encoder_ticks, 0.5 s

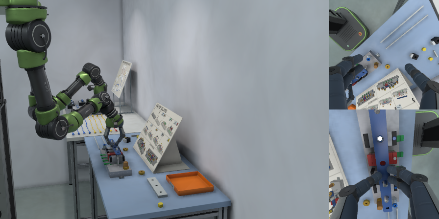R joints -48 8 98 -27 -79 -134, 430 97 911, -5 0 -100, -100 -1 5, 10, tips 0 -13 144, 12 14 146, -12 14 146. L joints 18 -6 136 -17 -93 -160, 402 360 1041, 0 0 -100, 71 71 0, 85, tips 0 52 145, 12 -51 147, -12 -51 147. Torso joints 708. Base. Camera 172 -1632 1453, 29 94 -21, 96 -29 0
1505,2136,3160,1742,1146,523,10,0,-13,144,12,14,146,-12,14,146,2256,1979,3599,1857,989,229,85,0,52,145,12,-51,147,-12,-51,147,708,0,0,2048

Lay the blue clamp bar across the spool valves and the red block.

1505,2133,3137,1739,1170,536,0,0,-2,139,12,4,142,-12,4,142,2255,1979,3598,1857,989,229,86,0,52,145,12,-51,147,-12,-51,147,708,0,0,2048
